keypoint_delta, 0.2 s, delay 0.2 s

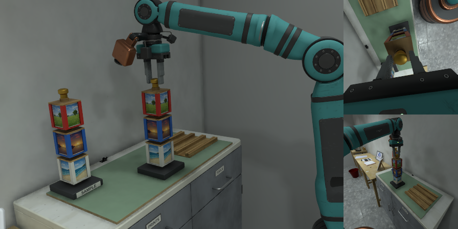R -67 175 1122, 0 100 0, 79 0 -62, 41. Camera 520, -1 26 97, 100 6 0

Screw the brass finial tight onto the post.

R501500500489500444508500558
